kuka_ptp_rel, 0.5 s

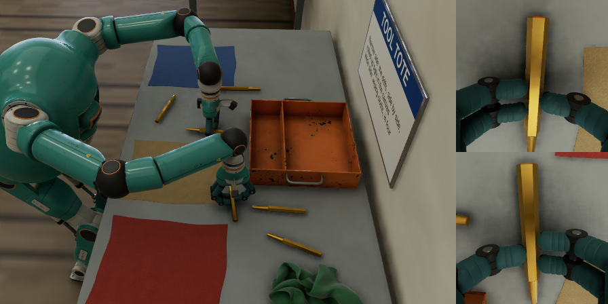R joints 112 55 -69 65 90 -95 -161, 649 -228 9, -1 -1 -100, -96 -27 1, 9, tips 0 -14 128, 12 13 129, -12 12 129. L joints 120 47 -77 91 -84 89 -18, 538 50 9, 0 0 -100, 3 -100 0, 10, tips 0 16 129, 12 -12 130, -12 -12 130. Torso joints 335. Base. Camera 760 -1021 1022, -11 69 -71, 99 15 0

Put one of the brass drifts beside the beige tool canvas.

R: PTP_REL {A1 1.60, A2 0.21, A3 0.72, A4 -0.50, A5 0.37, A6 -2.07, A7 -0.23}
R: GRIP(0.0)
R: SET_thumb({thumb_x 0.0, thumb_y 4.1, thumb_z 1.4})
R: SET_index({index_x 0.0, index_y -4.9, index_z 1.0})
R: SET_middle({middle_x 0.0, middle_y -4.0, middle_z 1.4})
L: PTP_REL {A1 1.64, A2 0.34, A3 1.04, A4 -0.50, A5 1.46, A6 1.90, A7 -0.29}
L: GRIP(0.0)
L: SET_thumb({thumb_x 0.0, thumb_y -1.1, thumb_z -0.1})
L: SET_middle({middle_x 0.0, middle_y 1.0, middle_z -0.7})
